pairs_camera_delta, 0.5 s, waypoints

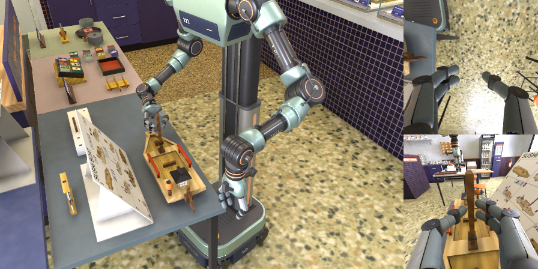R -183 -35 1464, 35 68 -65, -94 22 -28, 15, tips 0 -16 145, 12 16 147, -12 16 146. L 97 232 1077, 1 80 60, 56 50 -67, 41, tips 0 30 146, 12 -29 146, -12 -28 146. Base. Camera 1024, -2 -81 -59

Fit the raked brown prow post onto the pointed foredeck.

R: position x=-1 y=-2 z=+1 grip=+12 thumb thumb_x=+0 thumb_y=-7 thumb_z=+0 index index_x=+0 index_y=+6 index_z=+0 middle middle_x=+0 middle_y=+5 middle_z=+0 | L: position x=+0 y=+0 z=+0 grip=-2 thumb thumb_x=+0 thumb_y=-5 thumb_z=+0 index index_x=+0 index_y=+3 index_z=+0 middle middle_x=+0 middle_y=+3 middle_z=+0 | base forward=+0 left=+0 turn_left=+0.0
